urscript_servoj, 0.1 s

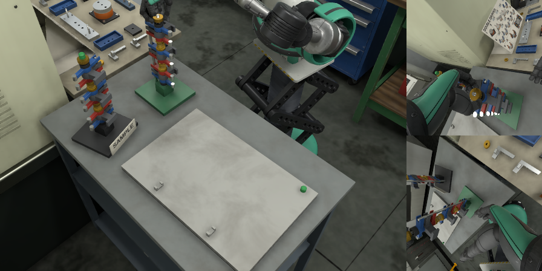R joints 0 76 30 119 122 -81 105, 404 -236 247, -2 99 -17, 40 -15 -90, 96, tips 15 -12 123, 21 106 124, 4 106 125, -13 107 122, -28 104 102. L joints 131 14 -88 83 94 -78 48, 497 -92 338, 0 1 -100, -91 43 0, 25, tips 16 -28 124, 24 -68 125, 5 -68 125, -10 -41 57, -21 -40 52. Torso joints 230. Base. Camera 918 925 1079, -31 -55 -77, -86 50 -1
servoj([-0.0041, 1.3348, 0.5265, 2.0799, 2.1247, -1.4103, 1.8292]) # right
rq_move(0) # right
set_thumb([0.015, -0.012, 0.123]) # right
set_index([0.021, 0.106, 0.124]) # right
set_middle([0.004, 0.106, 0.125]) # right
set_ring([-0.013, 0.107, 0.122]) # right
set_little([-0.028, 0.104, 0.102]) # right
servoj([2.2941, 0.2356, -1.5402, 1.4454, 1.6406, -1.3616, 0.8357]) # left
rq_move(188) # left
set_thumb([0.016, -0.028, 0.124]) # left
set_index([0.024, -0.068, 0.125]) # left
set_middle([0.005, -0.068, 0.125]) # left
set_ring([-0.010, -0.041, 0.057]) # left
set_little([-0.021, -0.040, 0.052]) # left
set_torso([0.230])
set_base([0.000, 0.000, 0.0000])

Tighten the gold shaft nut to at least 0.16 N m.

servoj([-0.0051, 1.3316, 0.5286, 2.0805, 2.1232, -1.4124, 1.8290]) # right
servoj([2.1492, 0.2892, -1.4062, 1.3926, 1.7694, -1.2953, 0.2879]) # left
rq_move(227) # left
set_thumb([0.017, -0.045, 0.119]) # left
set_index([0.022, -0.058, 0.122]) # left
set_middle([0.006, -0.057, 0.121]) # left
set_base([0.000, 0.000, -0.0002])
